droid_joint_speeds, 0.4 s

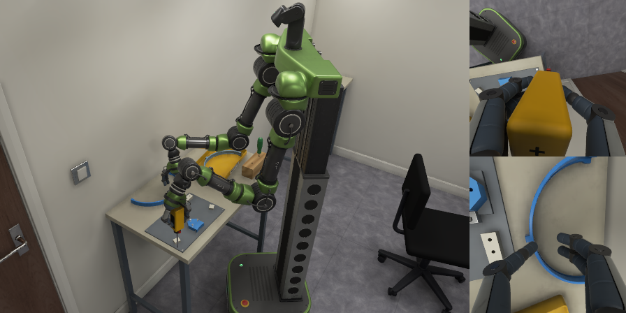R joints -7 14 83 26 -110 46, 555 -123 924, 27 1 -96, 78 -59 21, 30, tips 0 -24 146, 12 23 147, -12 23 147. L joints 8 3 125 -19 -91 -156, 486 315 1092, 0 0 -100, 78 63 0, 35, tips 0 24 143, 12 -28 146, -12 -28 147. Torso joints 769. Base. Camera 365 1376 2132, -8 -82 -57, -100 7 4

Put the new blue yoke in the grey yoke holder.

[-0.13, 0.48, -0.71, 0.36, 0.43, 1.03, 0.76, 0.000, 0.000, 0.000, 0.000, 0.000, 0.000, 0.000, 0.000, 0.000, 0.00, 0.00, 0.01, 0.00, 0.00, 0.00, 0.84, 0.000, 0.000, 0.000, 0.000, 0.000, 0.000, 0.000, 0.000, 0.000, 0.000, 0.000, 0.000, 0.000]
